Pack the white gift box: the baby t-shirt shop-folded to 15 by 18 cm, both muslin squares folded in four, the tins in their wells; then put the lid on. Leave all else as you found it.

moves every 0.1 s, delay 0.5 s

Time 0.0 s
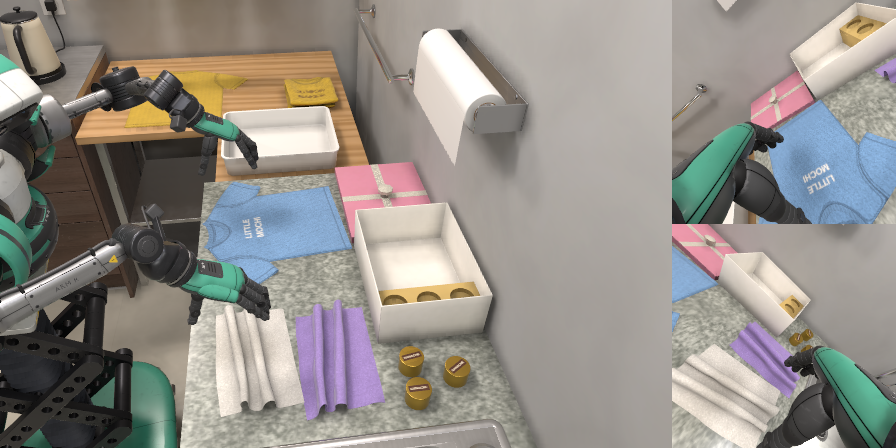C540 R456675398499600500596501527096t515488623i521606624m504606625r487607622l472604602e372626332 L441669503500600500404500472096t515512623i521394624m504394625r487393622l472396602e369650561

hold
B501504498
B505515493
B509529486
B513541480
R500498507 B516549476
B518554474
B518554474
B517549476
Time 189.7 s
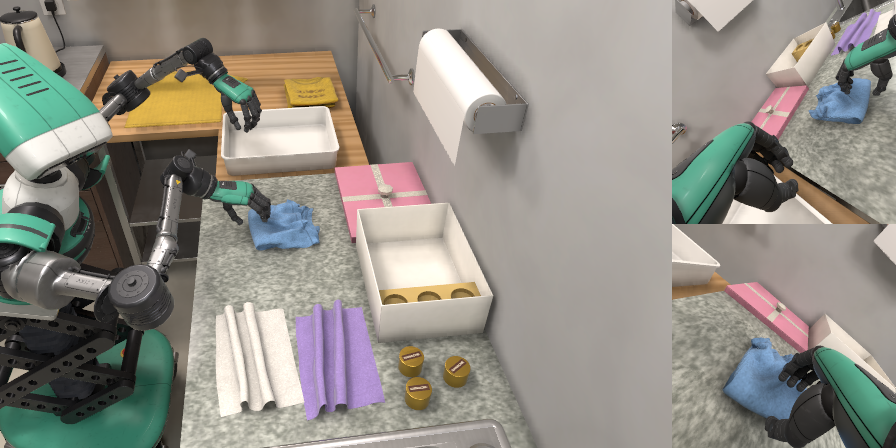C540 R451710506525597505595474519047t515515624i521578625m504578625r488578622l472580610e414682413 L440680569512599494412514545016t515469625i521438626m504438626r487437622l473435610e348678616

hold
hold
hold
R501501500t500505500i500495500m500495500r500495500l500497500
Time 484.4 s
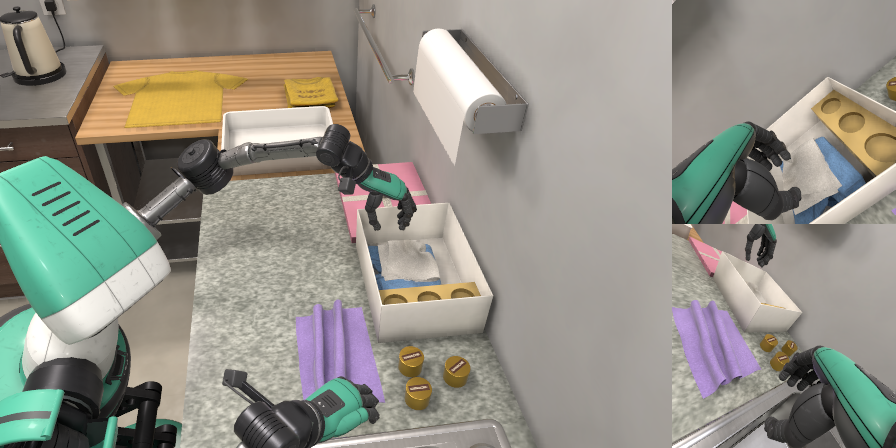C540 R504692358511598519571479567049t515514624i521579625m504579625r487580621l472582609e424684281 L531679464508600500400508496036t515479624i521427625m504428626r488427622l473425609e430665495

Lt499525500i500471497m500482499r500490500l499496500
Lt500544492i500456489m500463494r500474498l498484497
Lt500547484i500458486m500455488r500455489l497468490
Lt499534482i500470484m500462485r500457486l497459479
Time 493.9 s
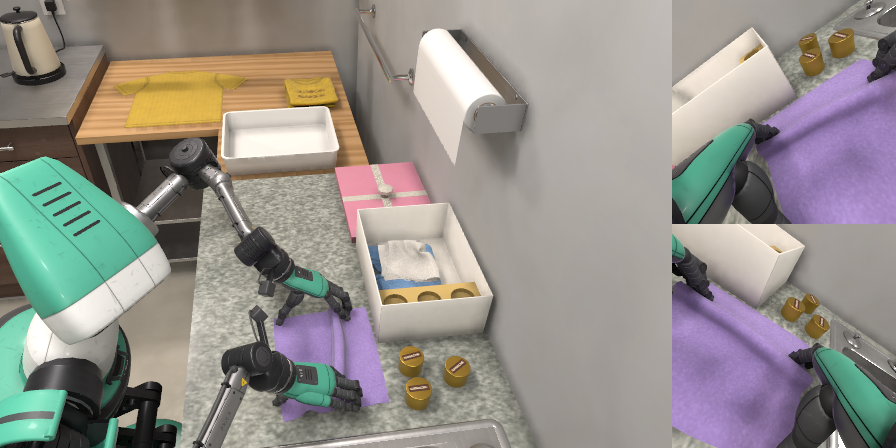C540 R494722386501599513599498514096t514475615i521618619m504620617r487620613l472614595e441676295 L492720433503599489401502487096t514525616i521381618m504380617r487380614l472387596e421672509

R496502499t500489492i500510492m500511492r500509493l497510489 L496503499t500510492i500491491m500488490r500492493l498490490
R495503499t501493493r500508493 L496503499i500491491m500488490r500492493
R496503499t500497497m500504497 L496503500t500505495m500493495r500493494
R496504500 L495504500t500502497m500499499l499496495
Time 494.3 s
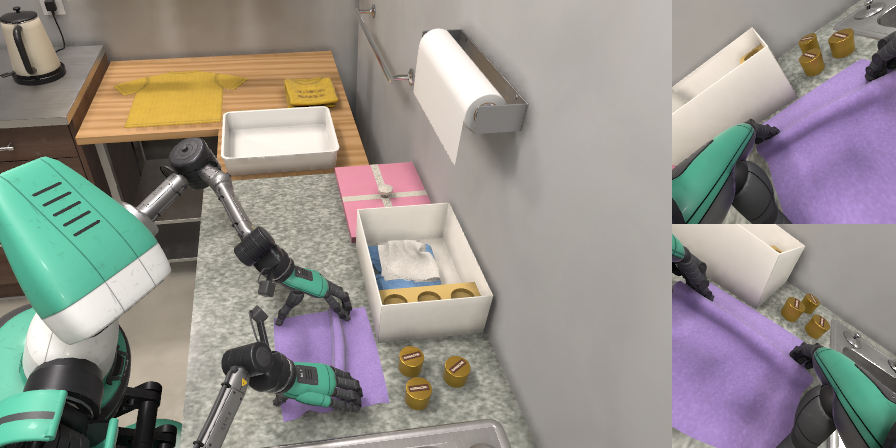C540 R494722386501599513599498514096t515475615i521620615m504620617r487620613l472614595e441676295 L492720433503599489401502487096t515525615i521381618m504380617r487380614l472387596e420672509

R496504500 L496504499
R497502500 L497502499t500501499
hold
hold
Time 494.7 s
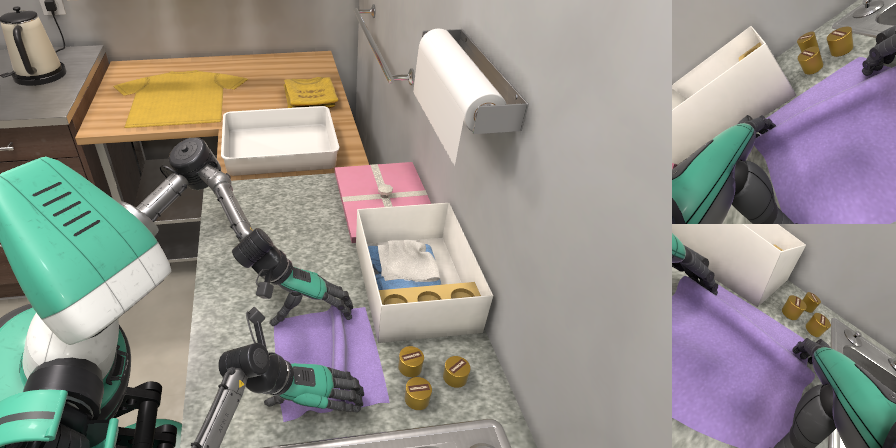C540 R492723386501599513599497514096t515464607i521629608m504630609r487629606l470621588e440676295 L490721433503599489401502487096t515534609i521372609m504371609r487373608l471379588e420672510

hold
R502495500 L502495500
R504490500 L505491501
R506486501 L507487501
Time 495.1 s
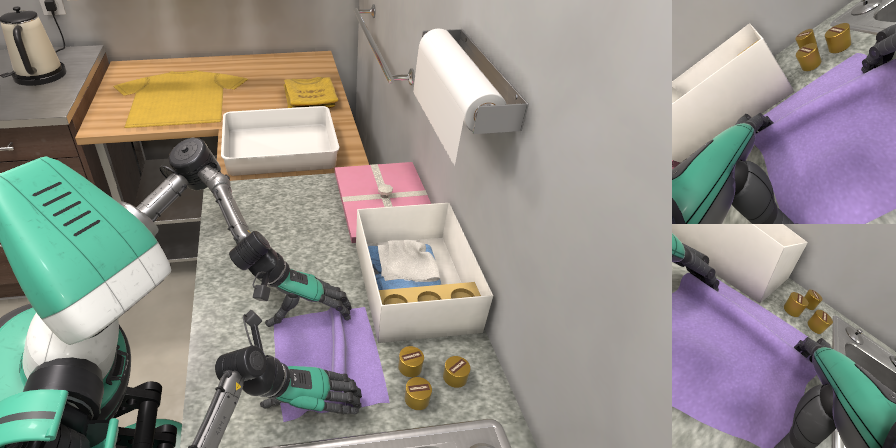C540 R491724386501599513599498514096t515463606i521630607m504631608r487631604l470623586e440677294 L489723433503599489401502487096t515536606i521370607m504369608r487369605l470376585e420673510

R507484501e501491505 L507484501e499493497
R508483501 L507483501e500492496
R507483501 L508484501e501494496
R506485501 L507486501
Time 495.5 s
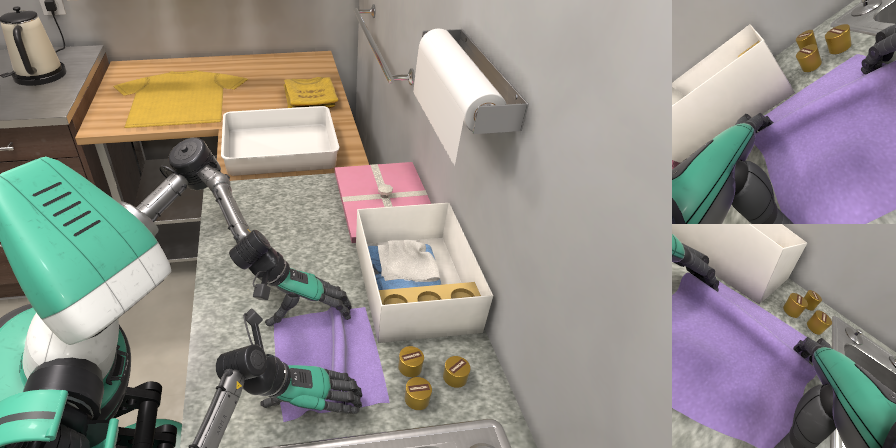C540 R492723386501599513599498514096t515463606i521630607m504631608r487631604l470623586e440677294 L489722433503599489401502487096t515536606i521370607m504370608r487369605l470376584e420673510

R505489500 L505489500
R503493500 L503493500
hold
hold
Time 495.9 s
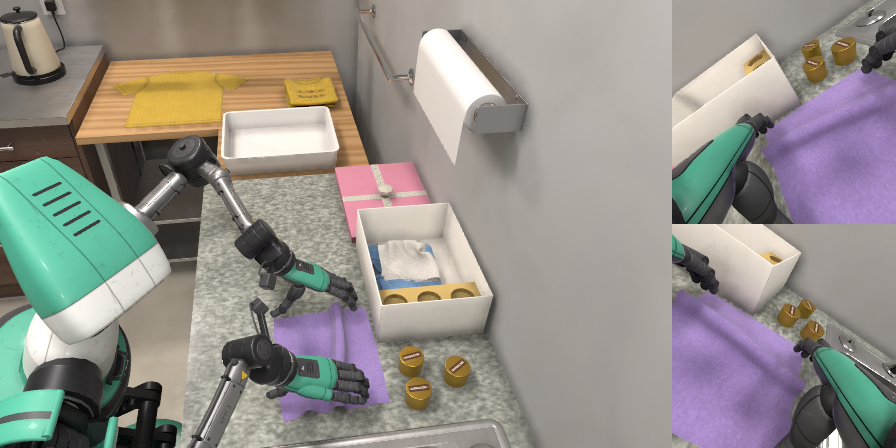C540 R495716386501599513599498514096t515463606i521630607m504631608r487631604l470623586e440674296 L493715434503599489401502487096t515536606i521370607m504370608r487369605l470376584e420670509

hold
Lt500500501i500501501
Lt500495505i500506506m500503503r500501501
Lt502488511i500514512m500510509r500507506l500502503
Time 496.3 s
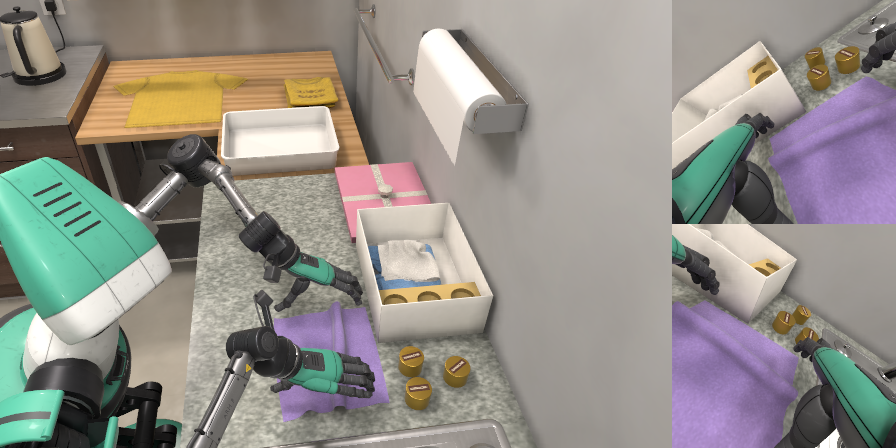C540 R497712387501599513599498514096t515463606i521630607m504631608r487631604l470623586e441672297 L495711434503599489401502487096t515536606i521370607m504370608r487369605l470376584e421669508

Lt502482513i500519514m500519514r500515512l500506507
Lt502481512i500517511m500520514r500518513l502515514
Li500512506r500513509l502517514
Lt499493503m500507504r500509505
Lt498497501r500506503l501506505
hold
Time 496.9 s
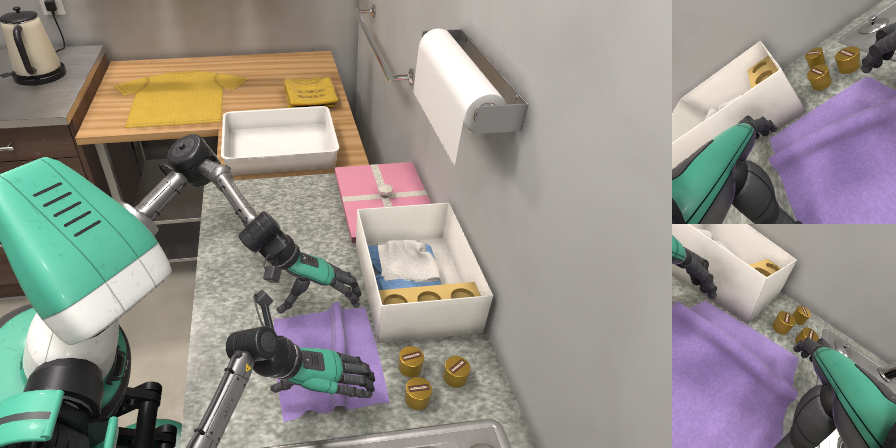C540 R497712387501599513599498514096t515463606i521630607m504631608r487631604l470623586e441672297 L495711434503599489401502487096t516529614i521379615m504375614r487373608l470377586e421669508

Rt500501500i500499501 Ll501503502
Rt500505505i500494506m500496503r500499502 Ll500501501
Rt502512511i500488511m500489509r500493507l500499501
Rt502518514i500481514m500483513r500489510l501493508
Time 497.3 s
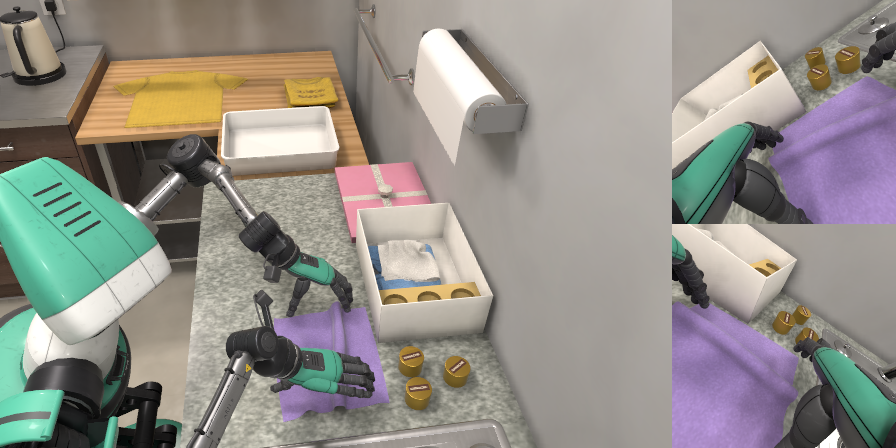C540 R497712387501599513599498514096t515463606i521630607m504631608r487631604l470623586e441672297 L495711434503599489401502487096t517513623i521394624m504393625r487390620l472394601e421669508

Rt501519512i500482512m500481513r500479514l501487512
Rt501513507m500485509r500484510l501486512
Rt499507503r500488507l501490507 Ll500499500
Ri500498501
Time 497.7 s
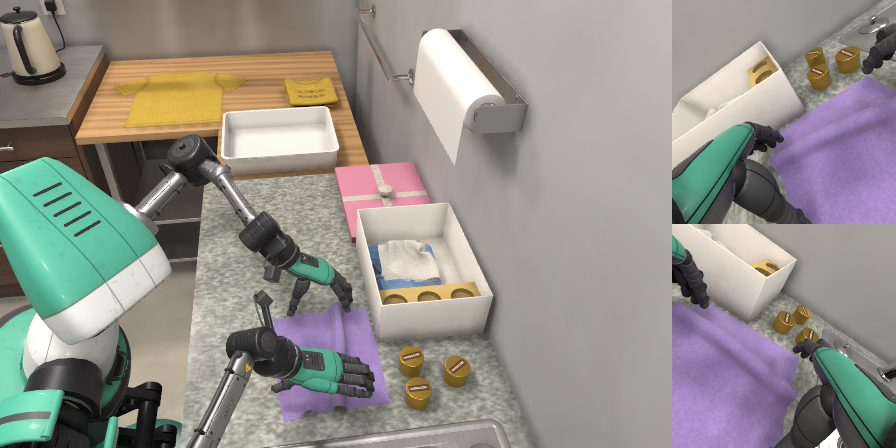C540 R497712387501599513599498514096t515466609i521627611m504629610r487630605l470623586e441672297 L495711434503599489401502487096t515512623i521394624m504393625r487393621l472396603e421669508

hold
Rt499500500l500499501
Rt499507502i500497501m500497500r500496500l500498501 Lt500493501i500508501m500503500r500504500l500503502
R500499500t499513501i500492501m500492499r500491500l500494504 Lt500488501i500513501m500509500r500509500l500507504
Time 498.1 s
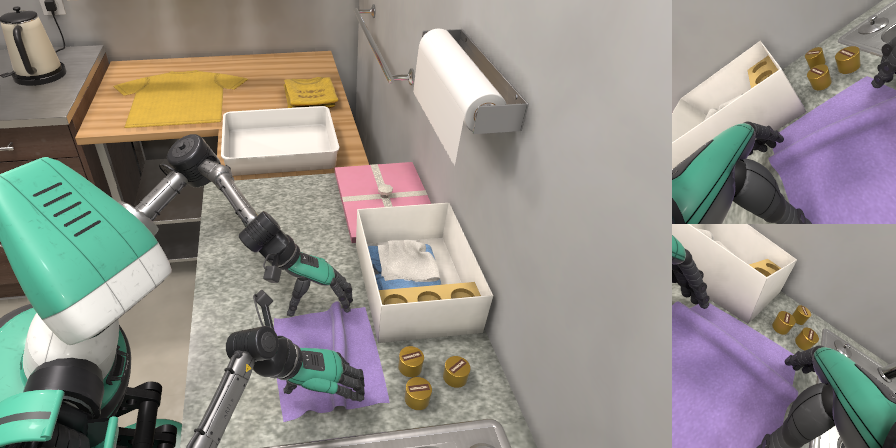C540 R497712387501599513599498514096t517486622i521607624m504608625r487610620l471607600e441672297 L495711434503599489401502487096t515512623i521394624m504393625r487393621l472396602e421669508

R501499500t500511501i500489501m500489500r500488500l500492504 L501499500t500485501i500516501m500512500r500513500l500510505
R502500501t500511500i500488500m500488500r500488500 L502499501t500487500i500514500m500512500r500513500l500509504
R503500501t500510500i500489500m500487501r500488500l501494503 L503500501t500488500i500513500m500512500r500513500l500509503
R504500501t500512500i500489500m500488500r500488500l501493503 L504500501t500488500i500506500m500512500r500513500l500511501
R504499500t500512500i500488500m500488500r500488500l500488503 L504500500t500493500i500506500m500512500r500512500l500506500
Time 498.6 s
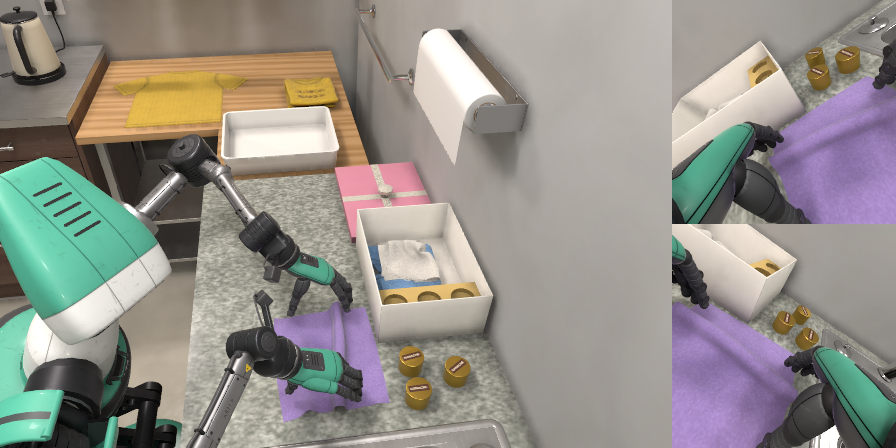C540 R497712387501599513599498514096t515489623i521605624m504606626r487606622l472604602e441672297 L495711434503599489401502487096t515510623i521396624m504394625r487394621l472398603e421669508

R505499500t500504500i500498500m500499500r500495500 L505500500500500499500t500495500i500504500m500505500r500505500l500504500
R505500501t501518497i499491499m500495499r500495500l500491500 L505500500m500505500r500504500l500503500
R505501501t500501500i500497500m500496500l500499499 L505500501t500497500m500501500r500505500l500506500
R506500500t500505499i500495499m500496499l500497500 L506500501t501486498i500507499m500505499l500506500
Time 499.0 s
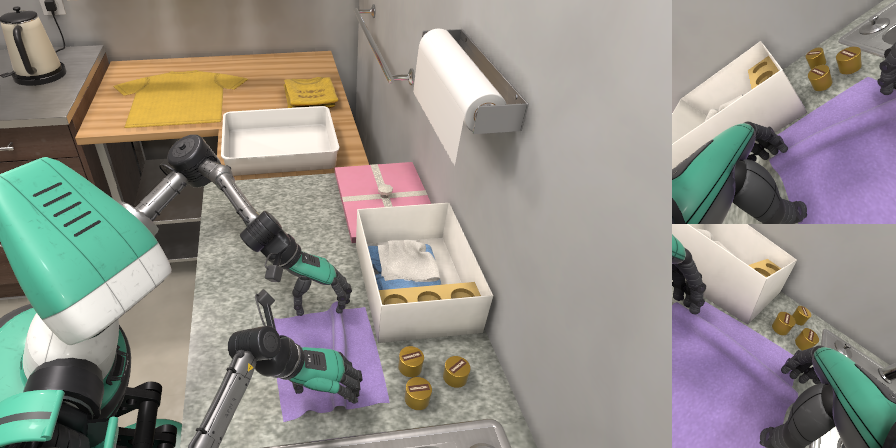C540 R498712387501599513599498514072t515504625i521590625m504591626r487591622l472596607e441672297 L496711434503599489401502487066t515493624i521416625m504409625r487410621l472409609e421669507

R506501500500500499500t499494501i500501500m500498500l500499500 L506501501500500499500t500499500i500501500m500501500r500501500l500501500
R506502501 L506502501t500503500i500499500m500501500r500498500l500498500
R506503501 L505503501t499507501
R505504501500500499500 L505504500
